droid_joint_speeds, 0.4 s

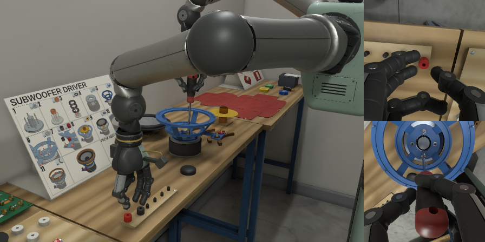R joints 122 7 -114 91 -65 37 -58, 503 20 1102, -10 7 -99, -60 -80 0, 27, tips 0 -19 144, 23 -3 141, 0 26 146, -23 3 143. L joints 109 75 -126 106 -73 0 29, 431 465 922, -1 0 -100, 1 100 0, 18, tips 0 18 145, 23 -15 147, 0 -17 146, -23 20 108. Torso joints 785. Base. Camera -15 1076 1380, 43 -84 -32, -88 -47 3

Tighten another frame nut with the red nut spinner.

[-0.17, 0.23, 0.31, 0.23, -0.16, -0.42, 2.13, 0.90, 0.000, 0.000, 0.000, 0.000, 0.000, 0.000, 0.000, 0.000, 0.000, 0.000, 0.000, 0.000, 0.01, 0.00, 0.00, 0.00, -0.01, 0.00, 0.00, 0.86, 0.000, 0.000, 0.000, 0.000, 0.000, 0.000, 0.000, 0.000, 0.000, 0.000, 0.000, 0.000, -0.003, 0.000, 0.000, 0.000]
